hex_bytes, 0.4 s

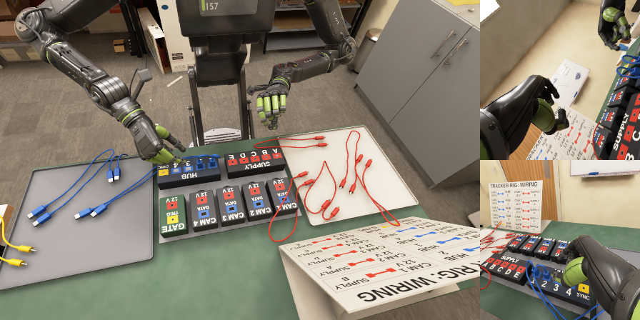R -131 496 352, 66 75 6, 20 -10 -97, 13, tips 15 27 124, 15 67 125, 7 43 70, -10 41 63, -21 39 57. L 99 442 405, 6 42 -90, 50 77 39, 14, tips 17 -27 107, 17 -67 108, 6 -43 75, -10 -40 66, -22 -39 60. Base. Camera 625, 4 82 56, 100 -5 0

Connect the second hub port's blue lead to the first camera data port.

84F81B75A800800800DE68008008008008008008017F881A8017FE82E8067F680E800800800800800800DB6800800800800800800800800800800800800800800800800800800
